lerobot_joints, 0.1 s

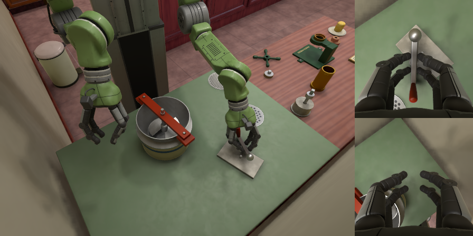R joints -11 -54 68 105 22 -115 158, 411 -208 219, 44 -21 -88, -41 -91 1, 26, tips 18 -21 146, 18 21 146, -18 21 147, -18 -21 146. L joints -2 -30 49 73 155 76 -125, 511 195 42, 47 4 -88, -25 -95 -18, 11, tips 18 14 147, 18 -13 147, -18 -13 147, -18 14 147. Torso joints 794. Base. Camera 778 -152 707, -56 22 -80, 40 92 -3
{"right_j1.pos": -10.6, "right_j2.pos": -54.1, "right_j3.pos": 67.5, "right_j4.pos": 104.8, "right_j5.pos": 21.7, "right_j6.pos": -115.1, "right_j7.pos": 158.3, "right_grip.pos": 20, "right_thumb_x.pos": 18.4, "right_thumb_y.pos": -20.9, "right_thumb_z.pos": 146.3, "right_index_x.pos": 18.4, "right_index_y.pos": 21.0, "right_index_z.pos": 146.2, "right_middle_x.pos": -18.4, "right_middle_y.pos": 21.3, "right_middle_z.pos": 146.5, "right_ring_x.pos": -18.4, "right_ring_y.pos": -21.0, "right_ring_z.pos": 146.2, "left_j1.pos": -2.3, "left_j2.pos": -29.9, "left_j3.pos": 49.4, "left_j4.pos": 72.7, "left_j5.pos": 154.9, "left_j6.pos": 75.7, "left_j7.pos": -125.1, "left_grip.pos": 9, "left_thumb_x.pos": 18.4, "left_thumb_y.pos": 14.2, "left_thumb_z.pos": 146.9, "left_index_x.pos": 18.4, "left_index_y.pos": -13.2, "left_index_z.pos": 147.2, "left_middle_x.pos": -18.4, "left_middle_y.pos": -13.4, "left_middle_z.pos": 147.4, "left_ring_x.pos": -18.4, "left_ring_y.pos": 14.1, "left_ring_z.pos": 147.4, "t1.pos": 794.2, "forward.pos": 0.0, "left.pos": 0.0, "turn_left.pos": 0.0}

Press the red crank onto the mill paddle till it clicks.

{"right_j1.pos": -10.6, "right_j2.pos": -54.1, "right_j3.pos": 67.5, "right_j4.pos": 104.8, "right_j5.pos": 21.8, "right_j6.pos": -115.1, "right_j7.pos": 158.3, "right_grip.pos": 21, "right_thumb_x.pos": 18.4, "right_thumb_y.pos": -20.7, "right_thumb_z.pos": 146.2, "right_index_x.pos": 18.4, "right_index_y.pos": 20.8, "right_index_z.pos": 146.1, "right_middle_x.pos": -18.4, "right_middle_y.pos": 21.1, "right_middle_z.pos": 146.5, "right_ring_x.pos": -18.4, "right_ring_y.pos": -21.2, "right_ring_z.pos": 146.3, "left_j1.pos": -2.3, "left_j2.pos": -29.9, "left_j3.pos": 49.4, "left_j4.pos": 72.6, "left_j5.pos": 154.9, "left_j6.pos": 75.7, "left_j7.pos": -125.1, "left_grip.pos": 0, "left_thumb_x.pos": 18.4, "left_thumb_y.pos": 4.2, "left_thumb_z.pos": 141.9, "left_index_x.pos": 18.4, "left_index_y.pos": 1.8, "left_index_z.pos": 140.2, "left_middle_x.pos": -18.4, "left_middle_y.pos": 2.6, "left_middle_z.pos": 139.4, "left_ring_x.pos": -18.4, "left_ring_y.pos": -1.9, "left_ring_z.pos": 139.3, "t1.pos": 794.2, "forward.pos": 0.1, "left.pos": 0.0, "turn_left.pos": 0.0}
